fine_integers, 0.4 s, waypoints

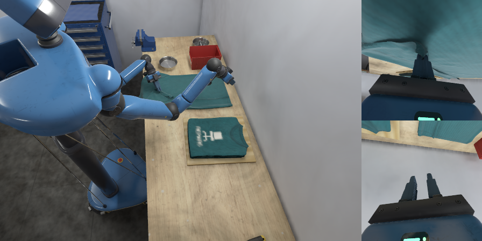R 744 -341 1176, 65 -15 -74, 22 98 0, 28. L 540 88 916, -4 -61 -79, 100 -7 0, 3. Base. Camera -82 -768 1991, 41 41 -81, 73 -68 3
74416,-34051,117632,2671,23953,-1086,2824,53996,8755,91638,19091,17842,-6558,316,0,0,0

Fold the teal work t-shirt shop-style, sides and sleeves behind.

74413,-34039,117636,2670,23953,-1087,2822,53977,8833,91604,19083,17853,-6550,3017,-9,19,-3
